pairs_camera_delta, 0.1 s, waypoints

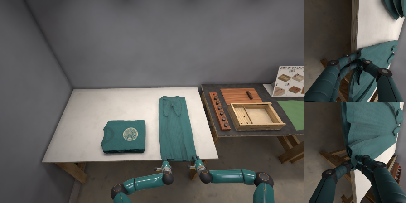R 320 440 1181, -2 -8 100, -1 -100 -8, 0, tips 0 -9 146, 12 7 148, -12 5 148. L 95 450 1181, 0 -8 100, -1 -100 -8, 1, tips 0 16 147, 12 -3 148, -12 -2 147. Base. Camera 1201, -1 -65 -76

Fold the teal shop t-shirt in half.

R: position x=+0 y=+1 z=+1 rotation rx=-0.4 ry=-0.1 rz=+0.1 thumb thumb_x=+0 thumb_y=+34 thumb_z=-23 index index_x=+0 index_y=-29 index_z=-17 middle middle_x=+0 middle_y=-27 middle_z=-17 | L: position x=+0 y=+0 z=+0 rotation rx=-0.2 ry=-0.1 rz=+0.0 grip=-1 thumb thumb_x=+0 thumb_y=-23 thumb_z=-12 index index_x=+0 index_y=+19 index_z=-11 middle middle_x=+0 middle_y=+19 middle_z=-10 | base forward=+0 left=+0 turn_left=+0.0
